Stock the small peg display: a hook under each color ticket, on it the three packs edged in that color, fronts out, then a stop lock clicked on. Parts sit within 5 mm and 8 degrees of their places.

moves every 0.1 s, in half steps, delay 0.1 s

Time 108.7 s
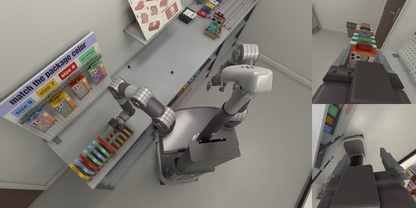C566 R614806417500600500599500512094e613683394 L429809322438518423422501563074e457729372

hold
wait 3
L501498498
L499498498
hold
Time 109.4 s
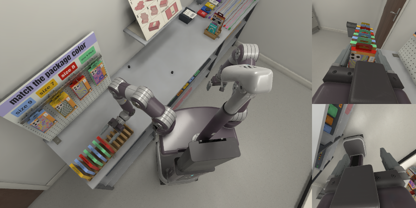C566 R614806417500600500599500512094e613683394 L429809322438518423422501563074e457730372

L501498498
hold
hold
L491498484502498499500
L482496472504498499500
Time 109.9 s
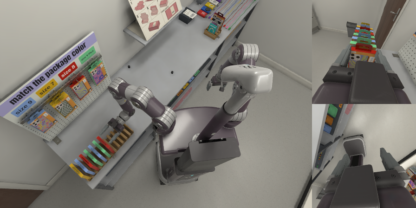C566 R614806417500600500599500512094e613683394 L428809322438518423422501563074e457730372

L482496474
L488498480
hold
hold
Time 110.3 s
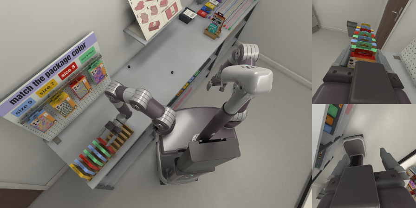C566 R614806417500600500599500512094e613683394 L425808317439520423422500562074e454728366

L502498499
L501498498500500500479
hold
hold
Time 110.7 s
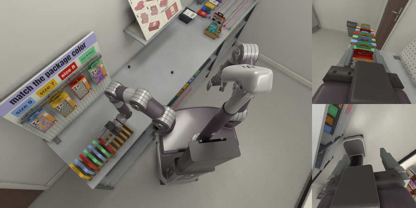C566 R614806417500600500599500512094e613683394 L425808317439520423422501562055e454728365

hold
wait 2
L502476499500500500497
L500452500
L493424506
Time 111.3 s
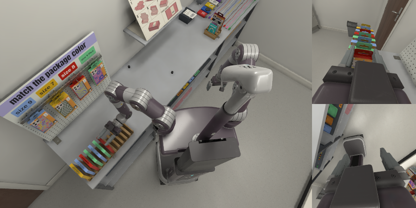C566 R614806417500600500599500512094e613683394 L425807317439520423422501562055e454726365

L481406515
L464402528
L447406541
L437410550
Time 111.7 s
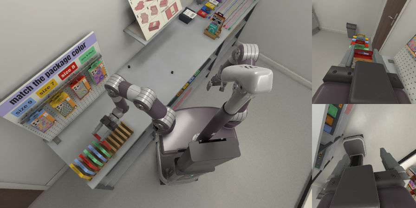C566 R614806417500600500599500512094e613683394 L420788321439520423422501562055e458708364

L432412556501504502500
L439420566501520502500
L451430578501538502500
L470452579501556502500
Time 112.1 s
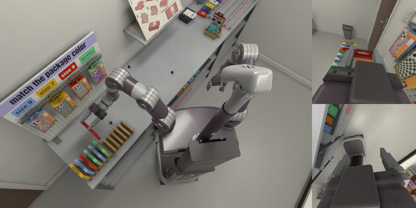C566 R613806417500600500599500512094e613683394 L405770334434520427426501567055e465693364

L488472578499568502500
L500484577499572502500
L504488578501574502500
L507490579500574500500
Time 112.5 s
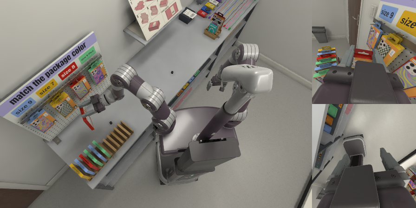C566 R614806417500600500599500512094e613683394 L401762351409519464464500593055e472685361

L509490578500574500500
L511490580502574499500
L515488579502574499500
L515490579500572500500
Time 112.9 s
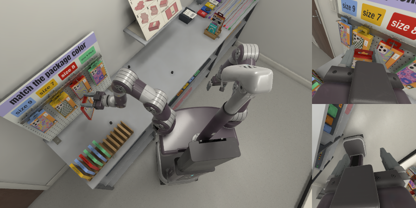C566 R614806417500600500599500512094e613683394 L401760369403519517517500598055e474682353

L512490575501568502500
L498494561500548500500
L485498543499524498500
L486500526499510498500
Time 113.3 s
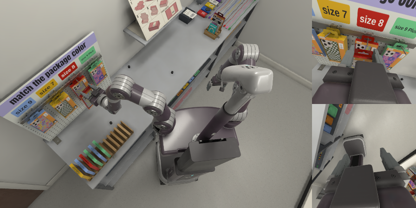C566 R614806417500600500599500512094e613683394 L402758385420518558559500581055e470682346

L493502512
L499500502
hold
hold
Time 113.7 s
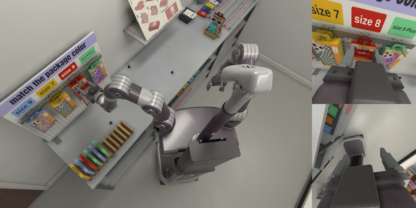C566 R614806417500600500599500512094e613683394 L399758389423519561562500578055e469683347

hold
hold
L497498503499502496500
L489496507496502493500
L484496511
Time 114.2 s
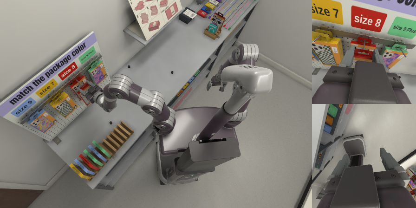C566 R614806417500600500599500512094e613683394 L398758390424521562563499578055e469683346

L479496516498500499500
L471498524
L468496527
L477500521
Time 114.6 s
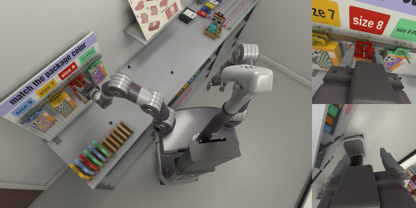C566 R614806417500600500599500512094e613683394 L392758394424523561563499578055e468683348

L486502510
L495500504
hold
hold
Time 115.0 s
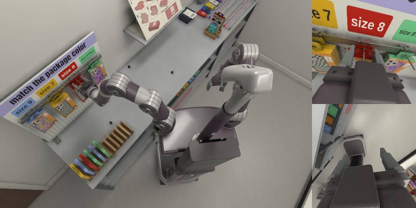C566 R614806417500600500599500512094e613683394 L389759397424523561563499578055e466685350

L503498497500500500497
L503498497500500500519
hold
L501498498
hold
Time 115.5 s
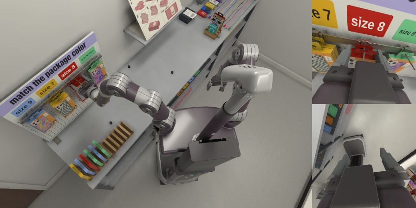C566 R614806417500600500599500512094e613683394 L389759397424523561563499578074e466685350

L505496495
L519494485
L533492470500498500500
L550494449502492499500
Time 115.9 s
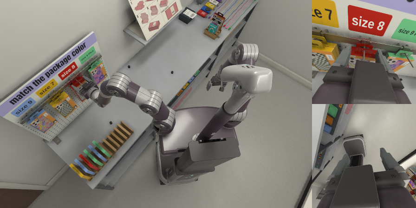C566 R613806417500600500599500512094e613683394 L392759395424523561563499578074e467684350

L562504429502484499500
Re499500498 L551532414503466497500e503500497
L532560404504448493500
L520574399500436494500
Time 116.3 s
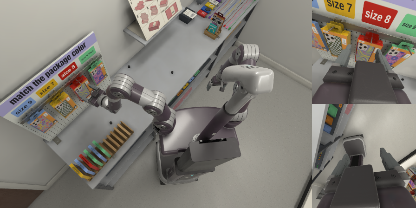C566 R614806417500600500599500512094e613683394 L403763379415524546547496588074e471682347

L519580395498432494500
L525578394497432497500
L531574392496432499500
L535572391494430502500
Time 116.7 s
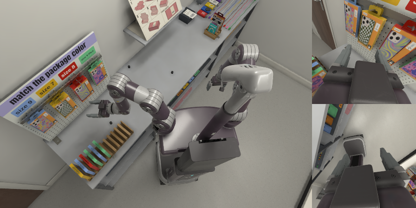C566 R614806417500600500599500512094e613683394 L407780357404527501500497600074e465693355

L541570391492430502500
L546568396493432504500
L551568397493432506500e474586534
L552566401496434507500e469586525
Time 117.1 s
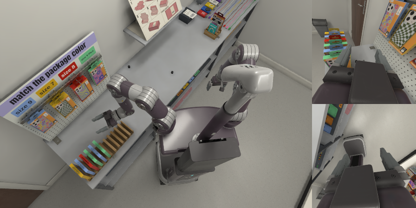C566 R614806417500600500599500512094e613683394 L416795334415524453452501588074e460710364

Re499500502 L548560410496440507500e474578505
L527546431497458505500e477560490
Re501500504 L507534450499478502500e477540477
L498520471
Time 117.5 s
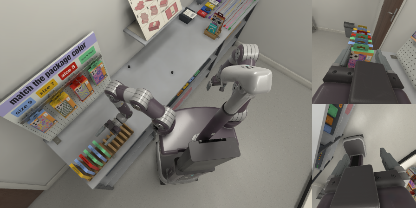C566 R614806417500600500599500512094e613683394 L423807317437518425424501565074e454726365

L496508486500498500500
L498502494
hold
hold
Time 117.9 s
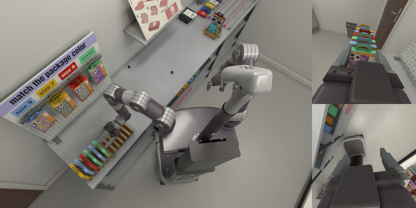C566 R614806417500600500599500512094e613683394 L423809315438518424422501563074e452730362

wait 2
L492498486500498500500
L483498476
L485498475
L491498482
